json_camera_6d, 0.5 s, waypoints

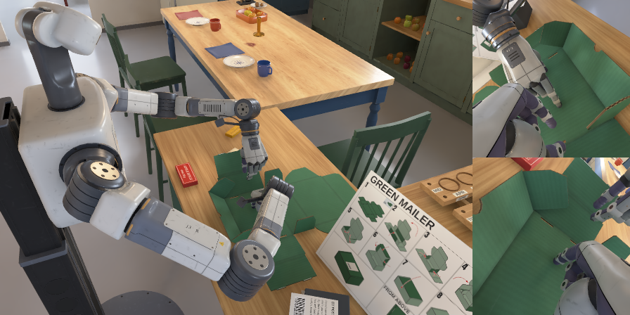R 76 194 1249, 3 80 60, -30 -57 77, 67, tips 17 -9 122, 16 102 125, 6 43 74, -10 40 66, -21 39 60. L 37 55 1303, -12 74 66, -34 -65 68, 10, tips 15 -28 124, 15 -63 125, 6 -43 68, -10 -42 59, -22 -40 54. Base. Camera 1700, -2 -80 -60
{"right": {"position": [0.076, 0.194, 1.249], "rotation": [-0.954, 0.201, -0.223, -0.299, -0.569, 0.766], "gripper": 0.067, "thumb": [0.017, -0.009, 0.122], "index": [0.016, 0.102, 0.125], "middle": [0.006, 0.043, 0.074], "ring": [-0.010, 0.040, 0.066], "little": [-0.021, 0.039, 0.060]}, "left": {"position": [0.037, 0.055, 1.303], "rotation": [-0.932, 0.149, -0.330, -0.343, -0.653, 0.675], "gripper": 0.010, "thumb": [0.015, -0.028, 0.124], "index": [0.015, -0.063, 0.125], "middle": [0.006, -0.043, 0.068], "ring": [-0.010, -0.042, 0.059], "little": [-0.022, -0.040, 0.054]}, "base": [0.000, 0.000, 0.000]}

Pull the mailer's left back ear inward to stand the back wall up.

{"right": {"position": [0.076, 0.210, 1.255], "rotation": [-0.950, 0.202, -0.238, -0.311, -0.539, 0.783], "gripper": 0.052, "thumb": [0.013, -0.008, 0.122], "index": [0.019, 0.091, 0.128], "middle": [0.006, 0.044, 0.075], "ring": [-0.010, 0.041, 0.067], "little": [-0.021, 0.039, 0.060]}, "left": {"position": [0.113, 0.024, 1.324], "rotation": [-0.936, 0.140, -0.324, -0.343, -0.573, 0.744], "gripper": 0.008, "thumb": [0.015, -0.030, 0.124], "index": [0.015, -0.064, 0.125], "middle": [0.007, -0.043, 0.071], "ring": [-0.010, -0.041, 0.065], "little": [-0.022, -0.040, 0.058]}, "base": [0.000, 0.000, 0.000]}
